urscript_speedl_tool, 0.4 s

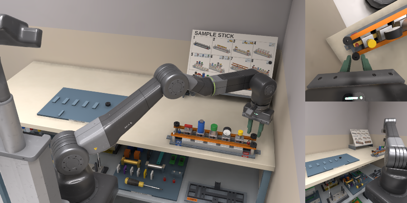R 415 852 1083, 0 100 0, -81 0 59, 31. Base. Camera 933, -1 54 84, 100 1 0

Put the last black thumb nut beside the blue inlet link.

speedl(in_tool([0.033, 0.185, -0.097, 0.00, 0.00, -0.70]), a=5)
rq_move(169)
set_base([0.000, 0.000, 0.000])
